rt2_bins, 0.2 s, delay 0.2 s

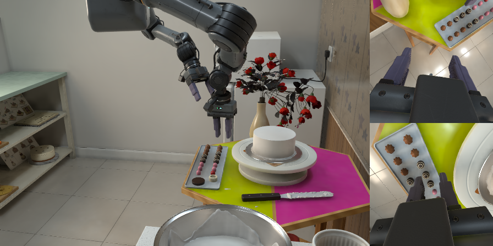R 337 -115 101, 7 5 -100, 89 -46 4, 30. L 299 110 183, 32 -53 -79, -85 -52 0, 70. Base. Camera 150 -1261 553, 4 94 -33, 100 -5 -3

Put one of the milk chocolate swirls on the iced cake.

0 128 149 116 125 133 144 174 128 128 128 128 128 128 64 128 128 128
